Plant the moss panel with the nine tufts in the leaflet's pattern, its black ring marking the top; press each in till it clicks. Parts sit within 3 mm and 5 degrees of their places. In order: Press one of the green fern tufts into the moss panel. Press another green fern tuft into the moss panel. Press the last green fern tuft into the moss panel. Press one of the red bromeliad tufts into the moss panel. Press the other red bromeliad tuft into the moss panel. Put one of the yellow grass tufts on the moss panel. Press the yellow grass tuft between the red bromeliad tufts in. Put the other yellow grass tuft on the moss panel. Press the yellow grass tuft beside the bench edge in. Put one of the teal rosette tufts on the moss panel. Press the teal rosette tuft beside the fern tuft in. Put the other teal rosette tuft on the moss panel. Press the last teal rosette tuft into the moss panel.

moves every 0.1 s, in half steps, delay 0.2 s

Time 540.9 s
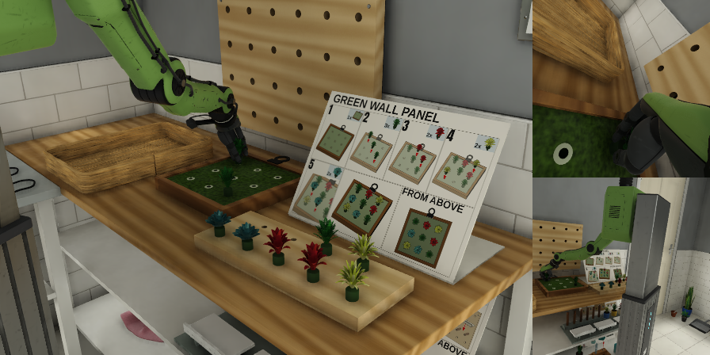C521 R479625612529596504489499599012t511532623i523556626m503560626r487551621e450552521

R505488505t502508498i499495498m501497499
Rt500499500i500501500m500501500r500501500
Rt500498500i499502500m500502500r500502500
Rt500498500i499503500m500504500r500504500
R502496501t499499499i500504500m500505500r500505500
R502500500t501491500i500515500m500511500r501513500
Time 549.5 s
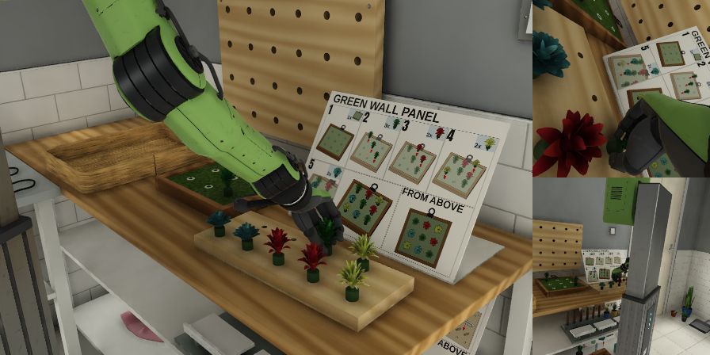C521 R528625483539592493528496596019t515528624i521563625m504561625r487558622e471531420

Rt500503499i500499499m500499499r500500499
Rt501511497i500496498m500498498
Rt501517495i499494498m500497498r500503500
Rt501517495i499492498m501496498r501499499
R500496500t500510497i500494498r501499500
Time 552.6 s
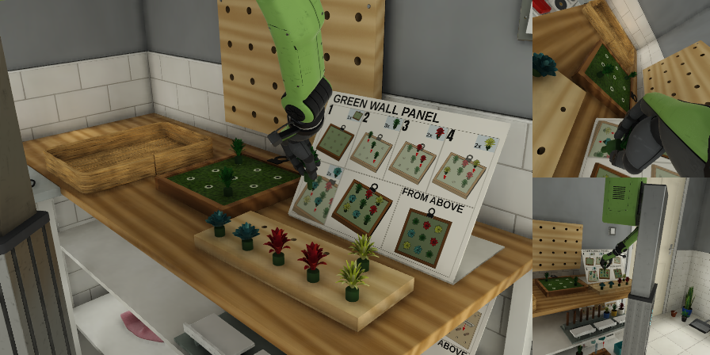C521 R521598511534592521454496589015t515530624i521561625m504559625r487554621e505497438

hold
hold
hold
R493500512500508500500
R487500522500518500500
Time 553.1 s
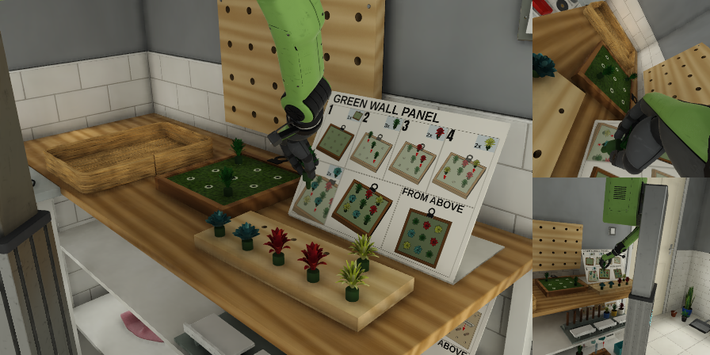C521 R521598511534592521455496589015t515530624i521561625m504559625r487554621e505497437

R482500529500528500500
R479500534502532500500
R467498551508532498500
R455500568512530497500
R447500578514528497500
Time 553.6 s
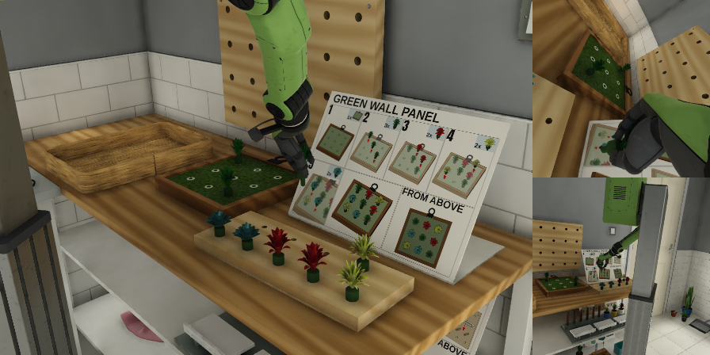C521 R517598518538591514475495597015t515530624i521561625m504559625r487554621e499507435

R445500587510526498500
R444500592506522499500
R444500594502518501500
R446498593500512502500
R446498591499506502500
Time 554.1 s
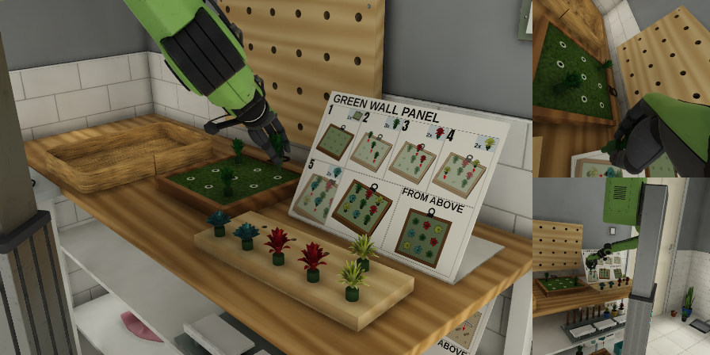C521 R503599540543590512499487599015t515530624i521561625m504559625r487554621e476536443

R446500591497500503500
R446500591497496503500
R445500589497492503500
R447504589497490503500t500510498i500494498
R450520582497488503500r501499500
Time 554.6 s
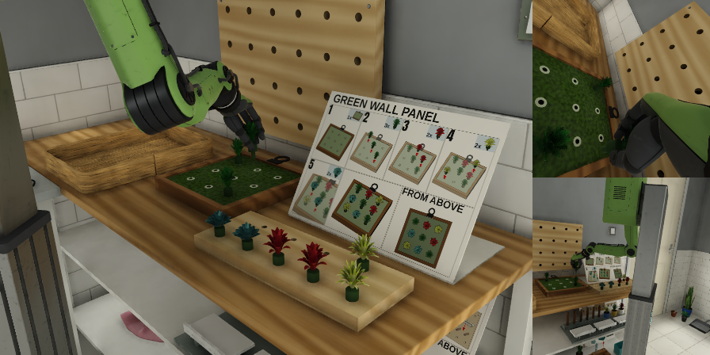C521 R489598565541591509501490599015t515530624i521561625m504559625r487554621e457551467

R456540572496488501500t501512497i500493498m500496499
R468556549496490501500t501514496i500492498m500495498
R481562525498494500500t501515495i499491497
R492556508500496500500t501517495i499490497m500494498
R498542500
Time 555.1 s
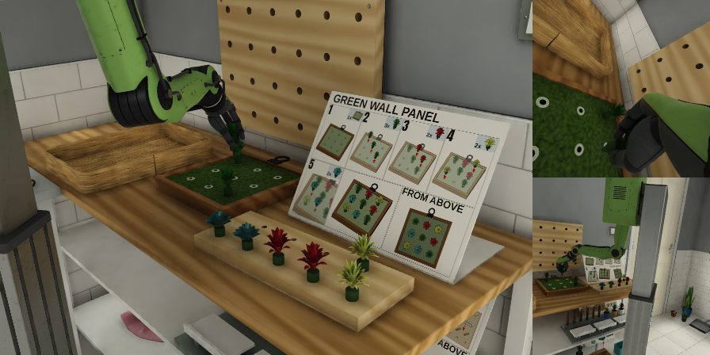C521 R478608583538592509491494599015t515531624i522561625m504559625r488554621e448552485

R498522500t501513496i500491497
R498506500t501511497i500492497m501495498
Ri499493498
Rm500496498
hold
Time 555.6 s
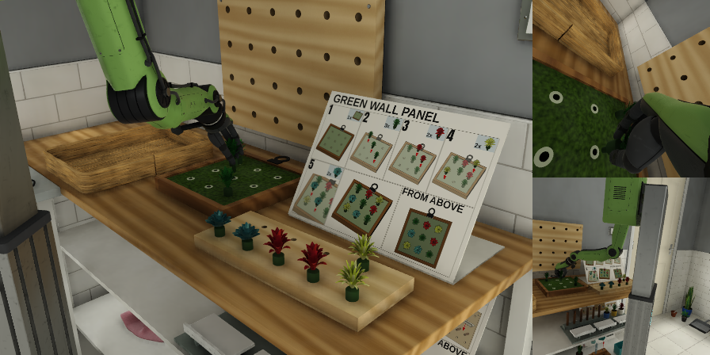C521 R478615584538592510490494599014t516530624i522560625m504558626r488554621e448552487

R501504498499506506500
R501510498498512511500
R502510500498508507500
R502508500
R500508500
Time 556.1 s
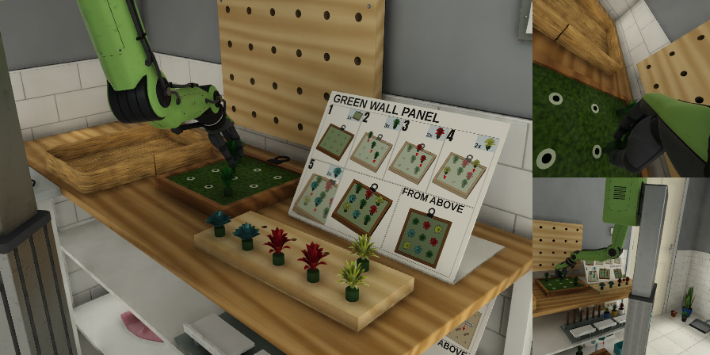C521 R478617584534594507495494600014t516530624i521561625m503558625r488554621e448552488

R500510500
R500516500
R498520500
R498514500
R500506500500500500500
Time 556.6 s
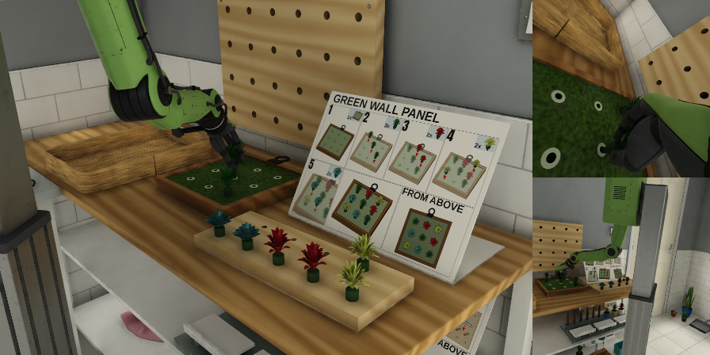C521 R478620584534594507495495600014t516530624i521561625m503558625r488553621e448552490

hold
hold
R500506500t500514496i500491497
R500516500t501520494i499487496m501494498
R499524496t501521493i499487495r500499500
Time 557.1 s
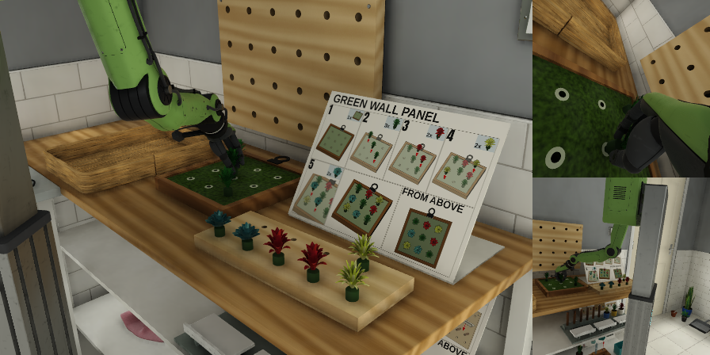C521 R478622584534594507495495600014t516530624i521561625m503558625r488553621e448552490

R501528494t501521493i499486495m501493497
R499532488t502523492m501492497r500498499
R500540484t503526490i499485494m501491496r500497499
R501542485t504529488i499483493m501490495
R501536485494500501500t504530487m501489495
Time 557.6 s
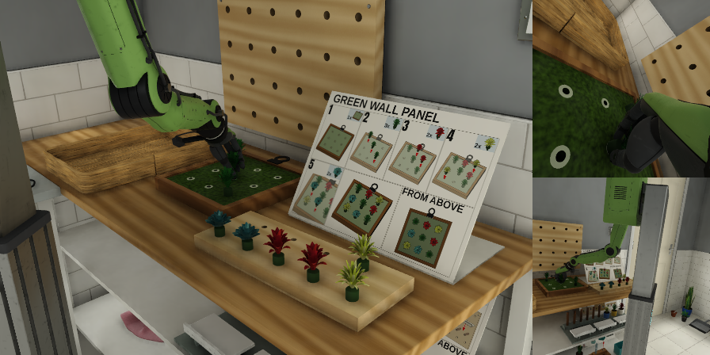C521 R478625584535593509495492600013t515531624i521560625m504558625r488554621e448551491

R500524492t504530488
R501510496
R500500500
R500494502
R500494502
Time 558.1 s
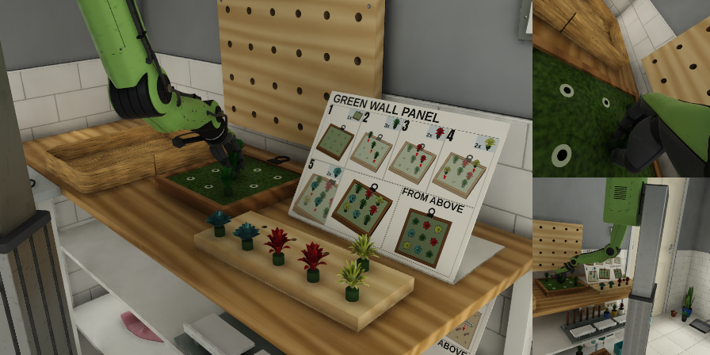C521 R478624584534594508495493600013t515532624i522560625m504559625r487553621e448551491

R500494502t502527489i498484494m501490496
Rt502529488i498483494
Rt502530487i498482493m500489495
Rt501523492i498486495m500492497
R500494502t500508498i499495499m500497499r500499500
R500492502t500499500i500501500m501501500r500501500
Rt500498500i501502500m501503500r500503500
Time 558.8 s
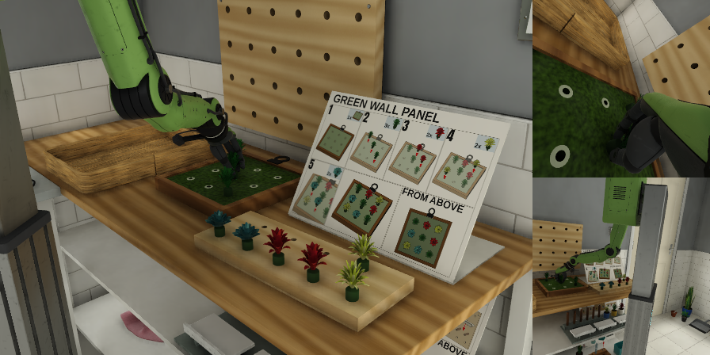C521 R478624584534594507495495600014t516531624i521561626m504558626r488552621e448551491

Rt500498500i501504500m501504500r500504500
Rt500498499i500505500m500505500r500505500
R500500498t500490500i500512500m500513500r500515500
Rt499483500i499518500m500516500r500521501
R500500498t499479500i499522500m500520500r500525501
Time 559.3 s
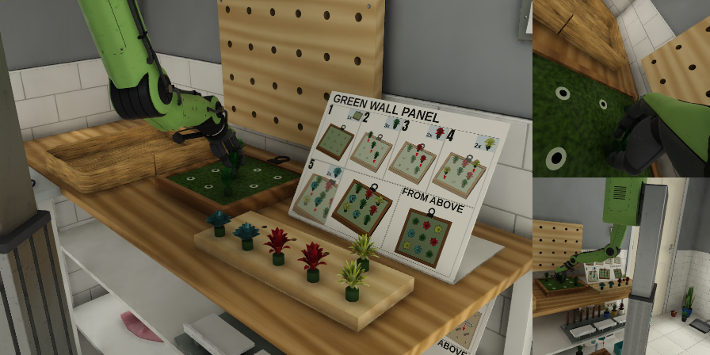C521 R478623584534594507495494600027t516525624i522567626m504565626r488560621e448551491

R500498498t500486500i499515500m500517500
Rt500493500r500513500
R500496500
R500494500
R500492500
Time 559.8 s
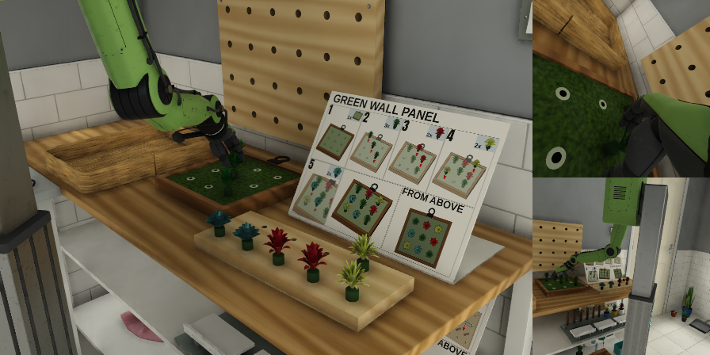C521 R478622584534594507495494600069t515505625i521589626m504589626r487588622e448552490

R500490500
R500474500
R500456498500502500500
R502434491504502499500
R505424478505502497500
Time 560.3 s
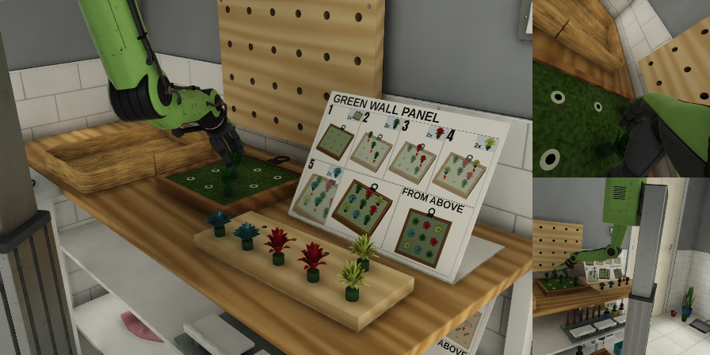C521 R478616584534594507495494600069t515505625i521589626m504589626r487589622e448552488

R512440448505504497500
R519468417507504494500
R523488400507502494500
R525498397505500495500
R527502397504496493500
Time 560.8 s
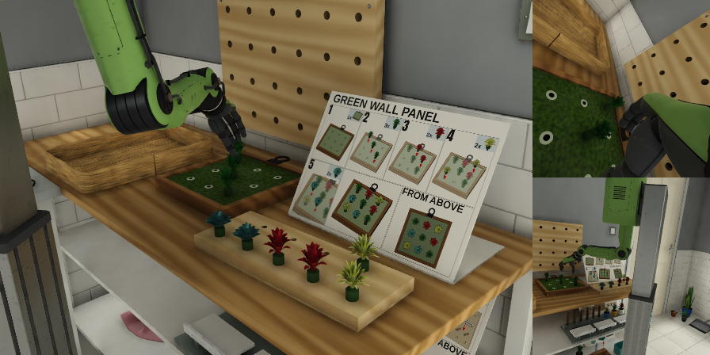C521 R482603568538592511497489599069t515505625i521589626m504589626r487589622e453552467

R527502397504492493500
R525502397504488493500
R525502397505482495500
R526500395503476495500
R527502397501470496500
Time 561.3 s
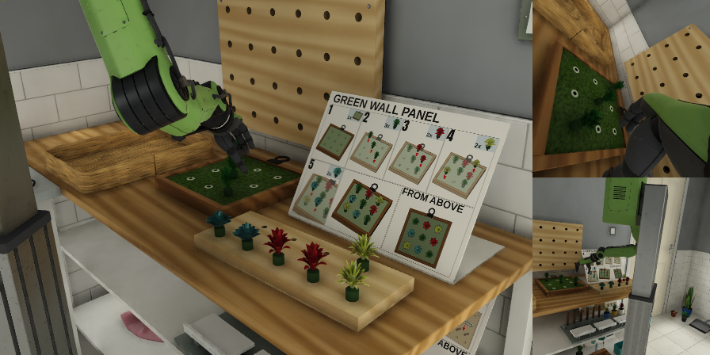C521 R488603540542589520487485598069t515505625i521589626m504589626r487589622e466539438

R525502406497468497500
R522502410495466497500
R521500417493464498500
R522500421494466499500
R521500423492466500500
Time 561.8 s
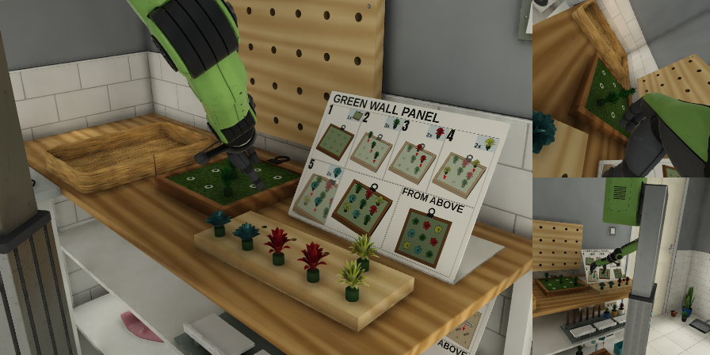C521 R494604515537588530457487589069t515505625i521589626m504589626r487589622e486515425

R522500421491466498500
R523500416489466498500
R524498410490466500500
R525500406492470500500
R525502408494478499500
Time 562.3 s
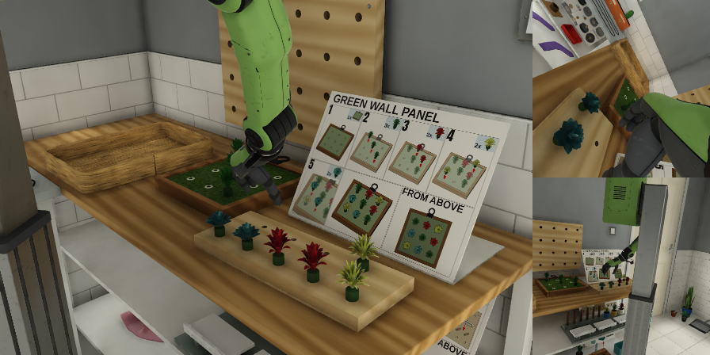C521 R499604495528590533433494574069t515505625i521589626m504589626r487589622e496500426

R519510426496494501500
R512518446498510500500
R505520470498516500500
R502516489500514498500
R500510500
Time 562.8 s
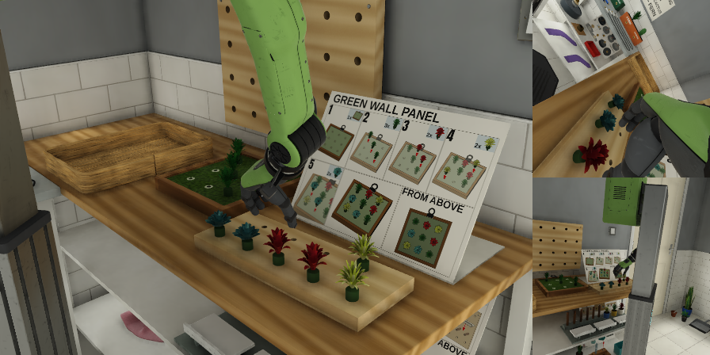C521 R504607475525592531429496570069t515505625i521589626m504589626r487589622e496496423

hold
hold
hold
hold
hold
hold
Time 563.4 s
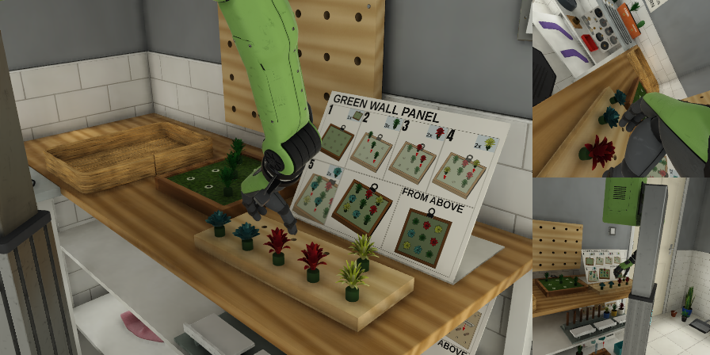C521 R504608475527591531431496572069t515505625i521589626m504589626r487589622e495497422

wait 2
R500512502500512502500t500505500i500497500m500495500r500496500
R502526501500524500500
R500540502500532500500m500495500r500496500
R499548502500536500500t500504500i500497500m500495500r500495500
R499552502500536500500t500504500m500495500r500495500
R499548502500530500500t500504500i500497500m500494500r500495500
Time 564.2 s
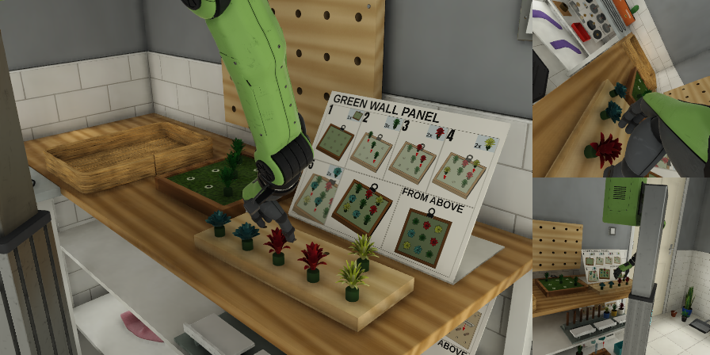C521 R505614475531592525445496584061t515509625i521586626m504584626r487585622e486506419

R499538502498522500500t500504500i500496500m500494500r500495500
R500528502498516500500t500504500m500494500r500495500
R500516500t500504500i500496500m500494500r500495500
Rt500504500i500495500m499494500r500495500
Rt500504500i500494500m499494500r500494500
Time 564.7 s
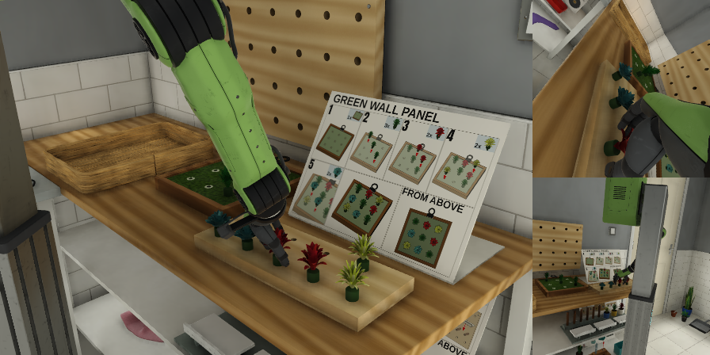C521 R505625475536592517465496594047t515515625i521581626m505574626r488577622e478516419

R500500500500500500500t500504500i500494500m500494500r500494500
Rt500505500i500493500m500494500r500494500
Rt500505500i500493500m500494500r500494500
Rt500505500i500493500m500494500r500494500
Rt500505500i500493500m500494500r500494500
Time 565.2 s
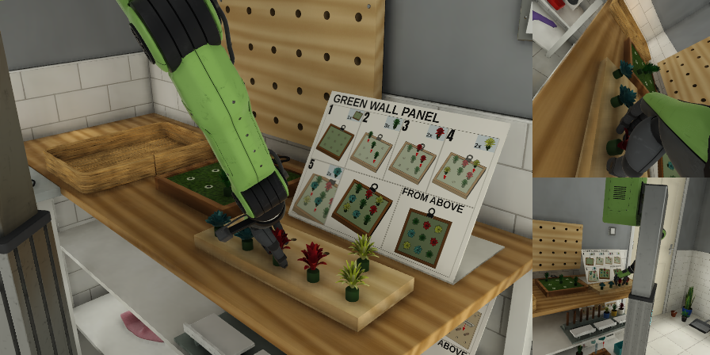C521 R505625475536592517466496594032t515522625i521571626m504565626r488568622e478516419

Rt500505499i500493499m500493499r500494500
Rt500506499i500493499m500498499r500494500
Rt499500500i500494500r500499499
Rt499499500i500495500r500500499
Rt500504499i500499499m500497499r500498499
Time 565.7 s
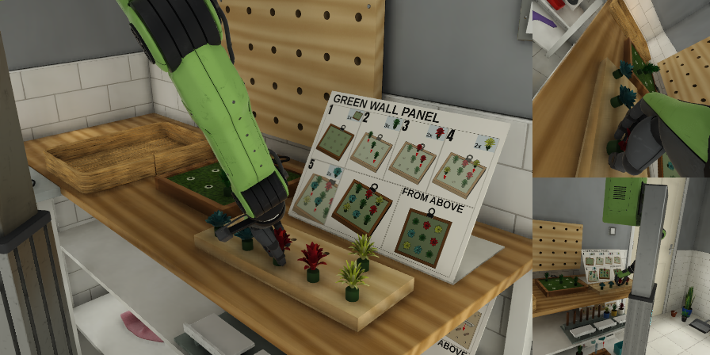C521 R505625475536592517466496594018t516527624i521561625m504559626r487560622e478516419

Rt501512498i500497498m500495499r500499500
Rt501514497i500495498r500498500
Rt500511497m501495498r501498499
Rt500511497i500493498m501493497r501496499
hold
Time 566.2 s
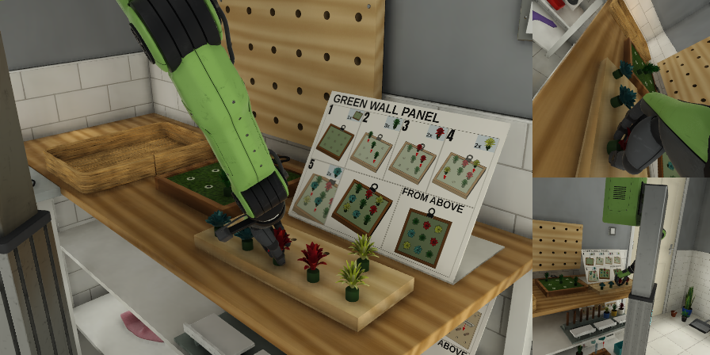C521 R505625475536592517466496594015t516530624i521560625m503559626r487561622e478516419

R500496500500498500500r500497499
R500482498500490500500
R500466498500482500500t499512497i499493498
R501454498500474500500
R501448498500468500500t500513496
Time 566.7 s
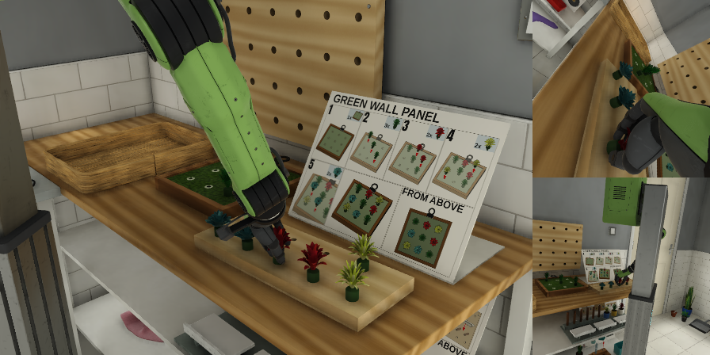C521 R505623475535592519461496592015t516529624i522560625m504558626r487560622e481513419

R500446500500464500500i499493497
R500450500500464500500
R501454504500464502500
R500456510502464501500i500492498
R501456522508466506500t500514496
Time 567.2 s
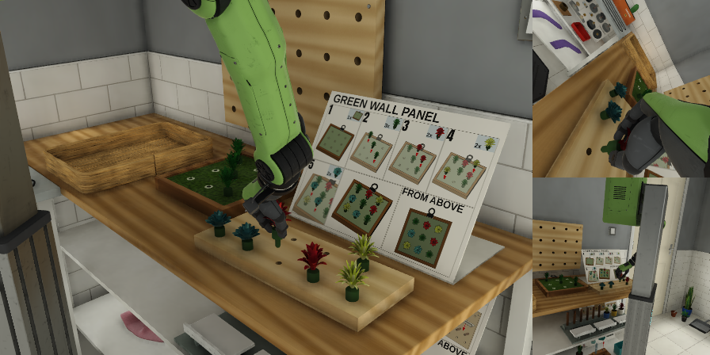C521 R505609475528592529435496576015t516529624i521560625m504558626r487560622e495497422

R501456539511472510500
R495468567507482502500t500515496i499492497m500493497
R487482592501494494500t500516495i499491496
R483492601498514492500
R483496594501530496500i500491497
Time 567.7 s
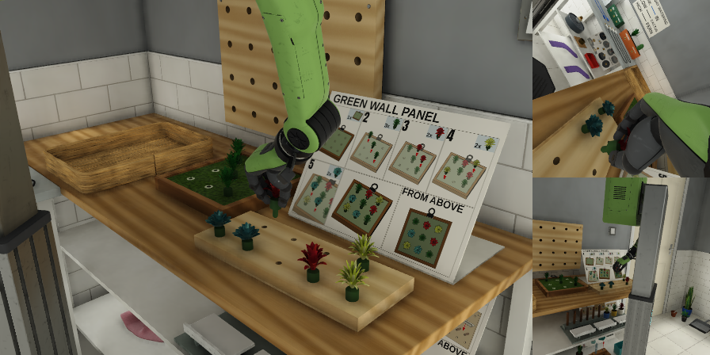C521 R504599487517590539419490557015t516529624i521559625m504558626r487560622e504491432

R485498582505536497500
R488500571505536497500
R489502564505536497500
R490502562506536499500
R490500560506536499500
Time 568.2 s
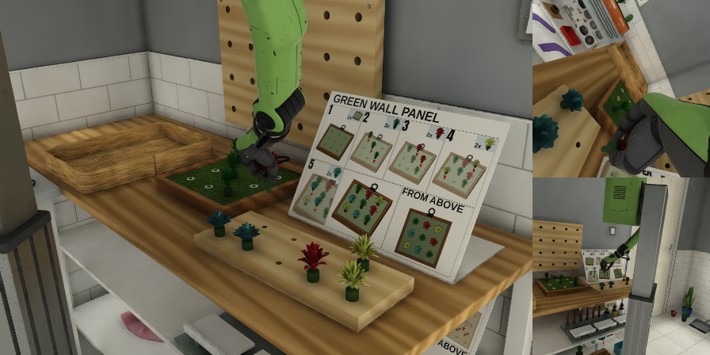C521 R501598509531589534437493577014t516530624i521559625m503558626r487560622e499501430

R490500560506536499500
R490500562506536499500
R490498568504536501500
R489498577504536501500
R490500589502536501500
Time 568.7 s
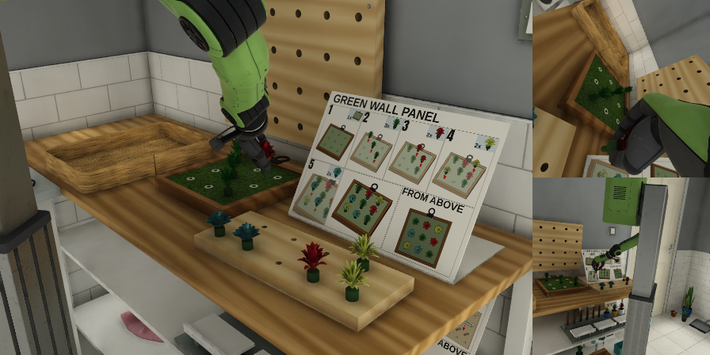C521 R499598524541587526463489592014t516530624i521559625m503558626r487560622e489516430

R491500599500532502500
R489498608499528502500
R490498611497520505500
R489498610497514505500t499516496
R491498607495510505500
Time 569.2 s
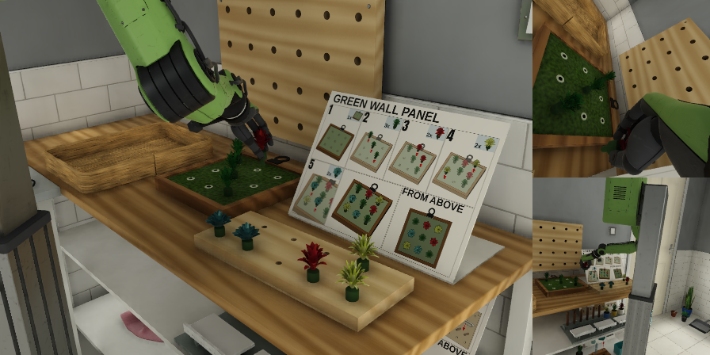C521 R497598551546588513496488599014t516530624i521559625m503558626r487560622e467544453

R491498607495506505500
R491498607497502505500
R490502605497498505500
R491518599497496505500
R492538588499496504500
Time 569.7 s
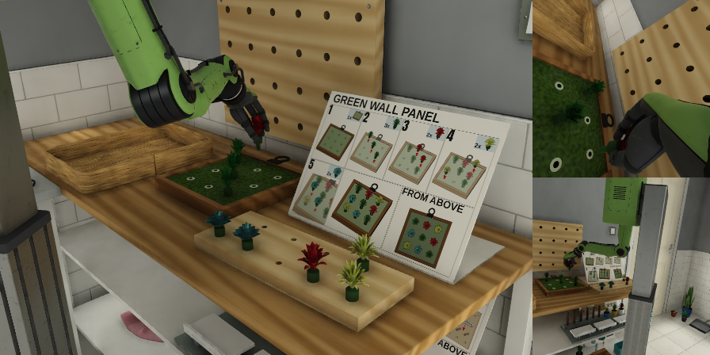C521 R494598580542591506503492600014t516530624i521559625m503558626r487560622e459550485

R494556559499496502500
R497564530500496502500
R498558509500496500500
R498542500
R500522498
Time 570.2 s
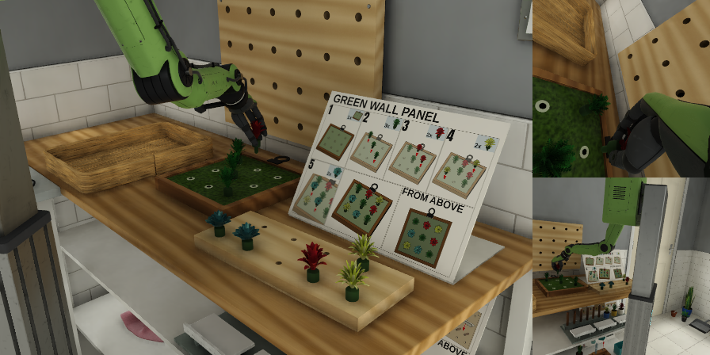C521 R493611597539592506499494600014t516530624i521559625m503558626r487560622e456546503

R500508498
hold
hold
R498510500497494497500
R499518502494488491500
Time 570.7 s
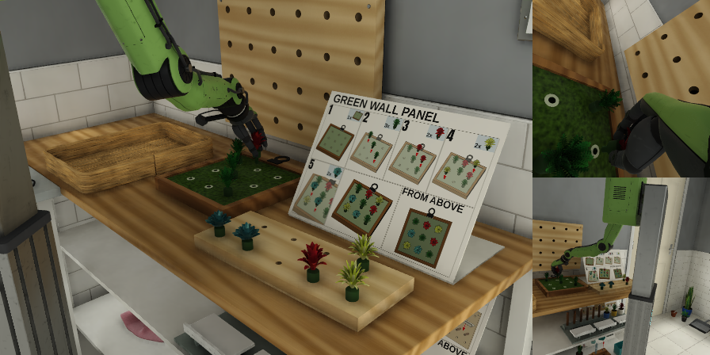C521 R493615597539592506499494600014t516530624i521559625m503558626r487560622e456546504

R499518502
R500516502
R500520500500498500500
R500520500
R498514500
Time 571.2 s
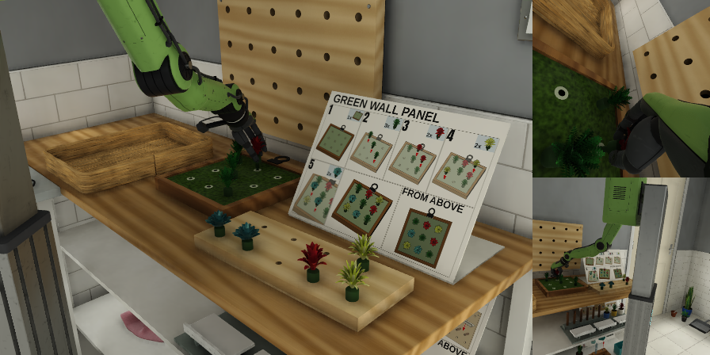C521 R493620597542590506493497600014t516530624i521559625m503558626r487560622e455545508

hold
hold
hold
R500508498t500524491i499486494m501490495
R500516498t501529489i498483493m501489495r501496499
R499522496t501530488i498482493m501488495
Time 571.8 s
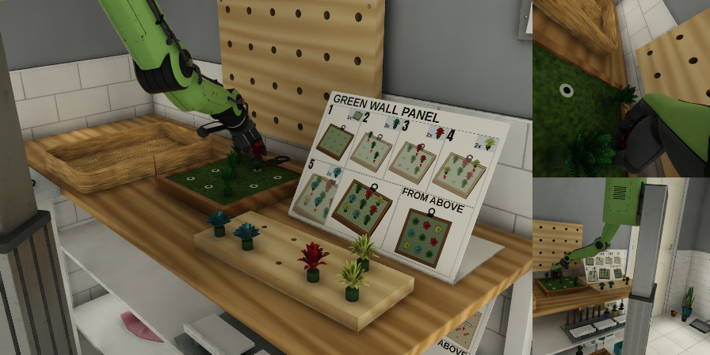C521 R493622597542590506492497600014t516530624i521559625m503558626r487560622e455544510

R499526494t500522492i499486495m501490496r501497499
R499532488
R498540484t501526490i500485494m501489495
R498540484t503529489r501496498
R499536486t504530488i500484493
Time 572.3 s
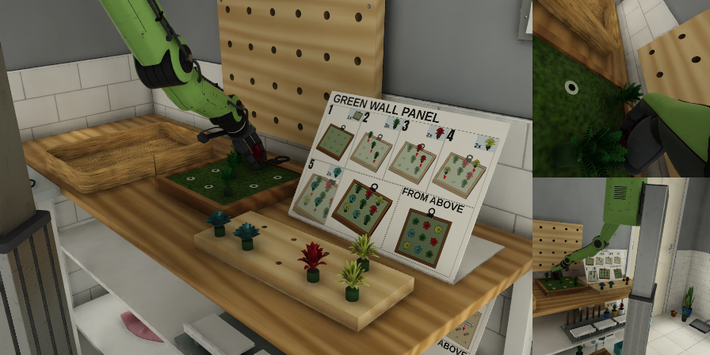C521 R492625597543590508492495600014t515530624i520559625m503558626r487560622e456542513

R500524490
R501510494i500484494
R500500498
R500492500
R500492502
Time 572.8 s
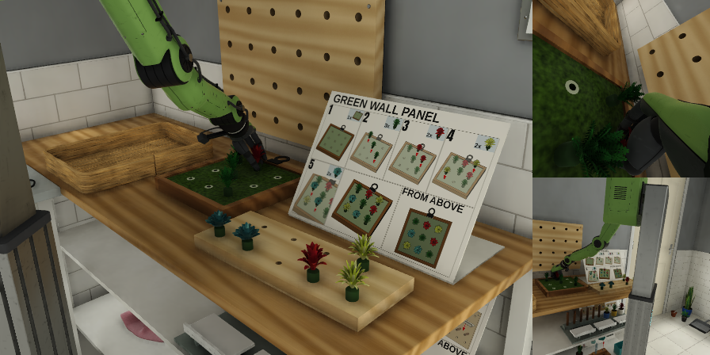C521 R493625597542590506492496600013t516530623i521559625m503558626r488560621e456543511

hold
hold
R500492502t501515496i500491497m501494498r500499500
Rt500501500i500500501m500499500r500499500
R500490502t500499500i500502500m500501500r500501500
Rt500498500i500503500m500503500r500503500
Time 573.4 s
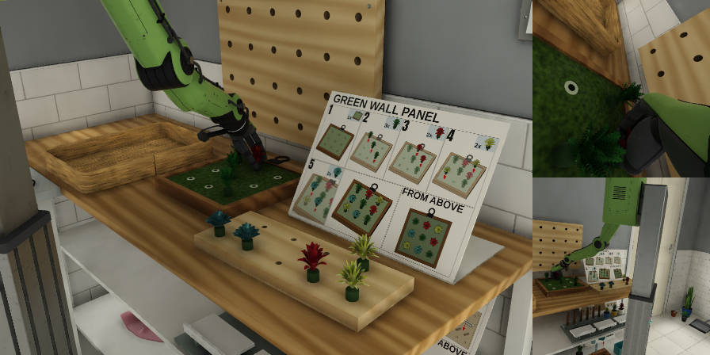C521 R493625597542591506492497600014t516529624i521559625m504558626r488560621e455543511

Rt499498499i500504499m500504499r500504499
Rt499494500i500508500m500510499r500508500
R500496498t498485500i500516500m500517499r500516500
Rt498475499i500522500m501521499r501523500
R501500498t498478499i500519500m500520500r500516500
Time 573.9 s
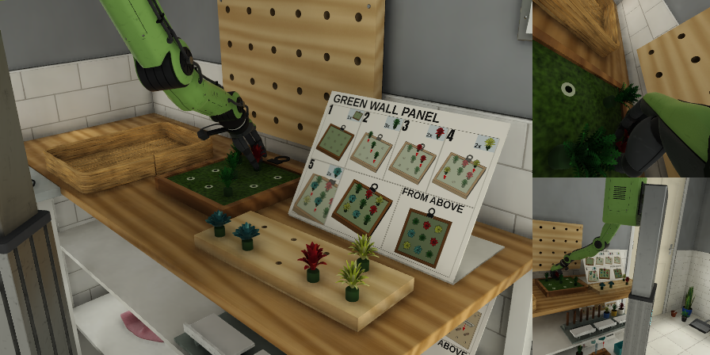C521 R493623598542590506492497600029t517523624i521566625m503566625r487567621e455543511

R500498500t499492500i500514500m500512500r500511500
R499494502i500510499
R499494502t500504501i501508499
R499492502i501506499
R496490501
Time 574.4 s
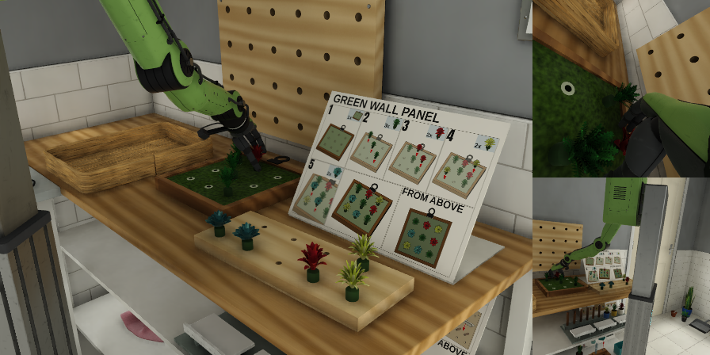C521 R493622597542590506492497600071t514503624i520589625m504589625r488589622e456544510

R496476501i501502500
R499462496500502500500
R504438491502502500500i500498500
R506426480503502497500i500496500
R511438450505504497500
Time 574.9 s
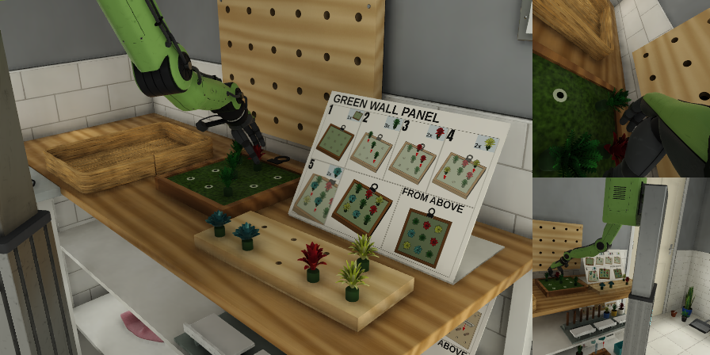C521 R492617598542590506493497600072t514505625i521593625m504589625r488589622e455545506

R515462418505504497500
R520484401507504494500
R521496396507502494500
R522502394507500494500
R522502394507498494500
